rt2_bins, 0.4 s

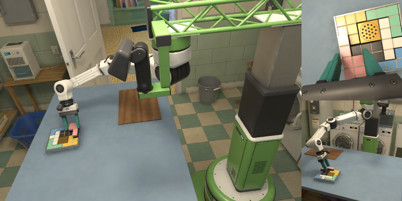R 873 -182 899, -4 40 -92, 100 9 0, 52. Base. Camera 451 750 1693, -2 -81 -59, -99 8 -7

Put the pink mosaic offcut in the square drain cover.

0 128 128 127 128 129 129 142 128 128 128
